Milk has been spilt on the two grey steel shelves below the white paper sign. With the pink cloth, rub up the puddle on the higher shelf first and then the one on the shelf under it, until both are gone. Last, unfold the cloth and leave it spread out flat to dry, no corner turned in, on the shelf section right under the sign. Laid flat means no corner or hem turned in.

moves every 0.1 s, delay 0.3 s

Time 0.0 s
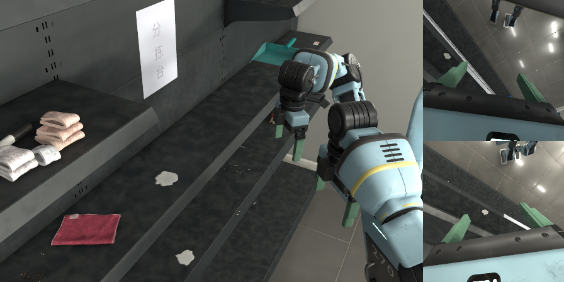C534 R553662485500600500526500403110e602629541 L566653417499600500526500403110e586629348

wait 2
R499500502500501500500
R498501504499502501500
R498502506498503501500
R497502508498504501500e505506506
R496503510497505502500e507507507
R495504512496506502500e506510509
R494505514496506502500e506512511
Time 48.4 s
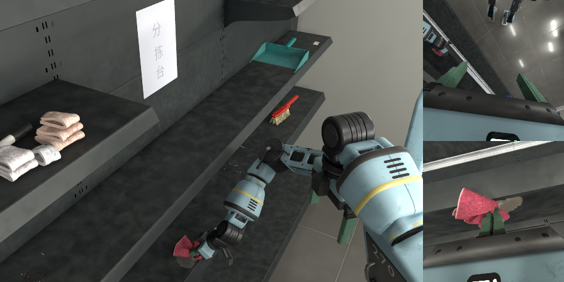C534 R485796510441575529456499410004e557705536 L561653406499600500526500403110e588629340

R486503493
R485502482
R489502477
R495502479
R503502487
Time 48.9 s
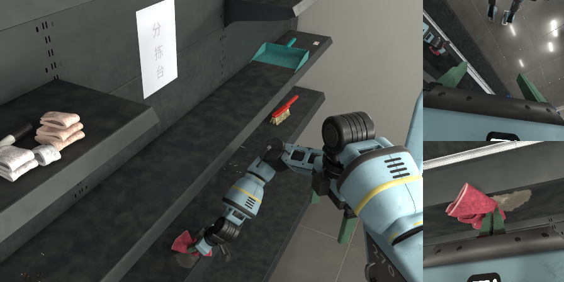C534 R481796512441576529455500411004e558705537 L561653406499600500526500403110e588629340

R511502497
R515503509
R515503518
R511503522
R505503521
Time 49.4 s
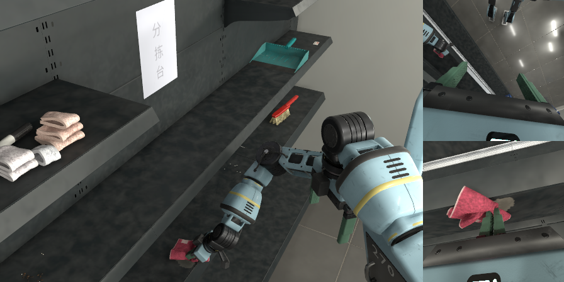C534 R482796506441575529455499410004e555707534 L561653406499600500526500403110e588629340

R497503514
R490503504
R486503492
R485503482
R489502478
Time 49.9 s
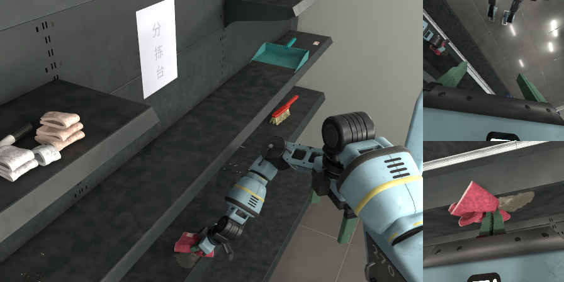C534 R484796514441576529455499411004e560705539 L561653406499600500526500403110e588629340

R496502479
R504502487
R511502497
R514503509
R515503518
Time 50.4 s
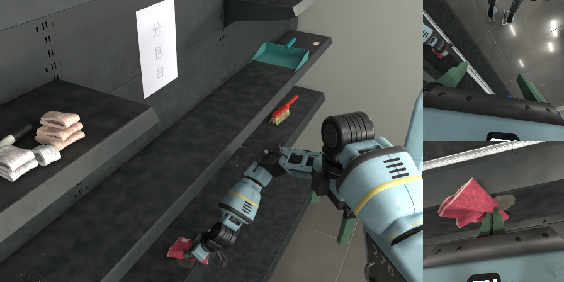C534 R479796506441575529455500411004e555707533 L561653406499600500526500403110e588629340

R512503522
R505503521
R500503515
R500503508
hold
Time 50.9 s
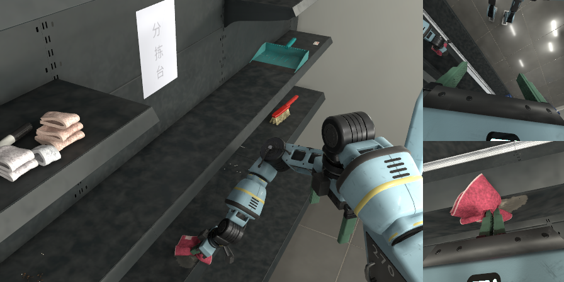C534 R485796512441575529456499410004e559706538 L561653406499600500526500403110e588629340

hold
R501503501
R502503495
R503503488
R498503480
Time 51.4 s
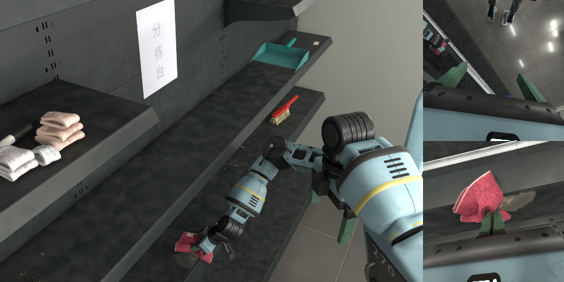C534 R485796515441576529456499410004e561705540 L561653406499600500526500403110e588629340

R491503477
R487503483
R488503493
R496503506
R504502517
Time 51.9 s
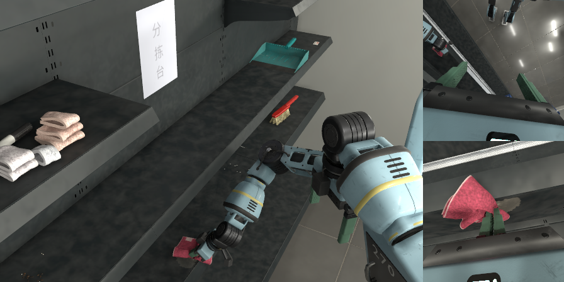C534 R483796507441575529455500411004e557707536 L561653406499600500526500403110e588629340

R512502522
R516503520
R511503506
R503503492
R494503482
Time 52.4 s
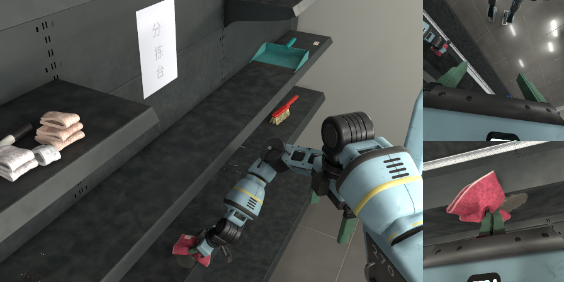C534 R484796513441576529455499410004e559706538 L561653406499600500526500403110e588629340

R489503482
R494503498
R502503516
R506503526
R507502528
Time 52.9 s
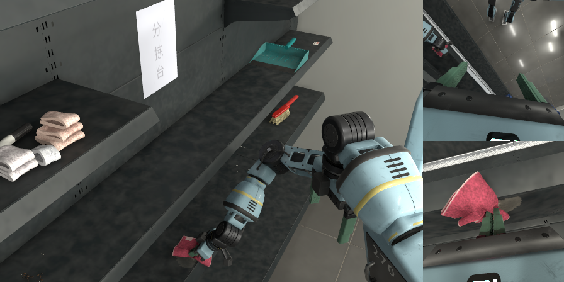C534 R483796508441575529455500411004e558707536 L561653406499600500526500403110e588629340

R506503526
R504503523
R503503515
hold
hold
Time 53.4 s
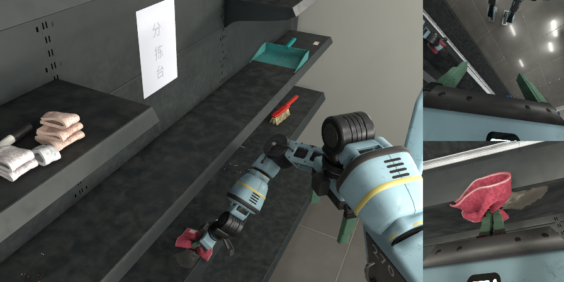C534 R486796520441576529456499410004e563705542 L561653406499600500526500403110e588629340

hold
hold
R503490499
R506477498
R508463495
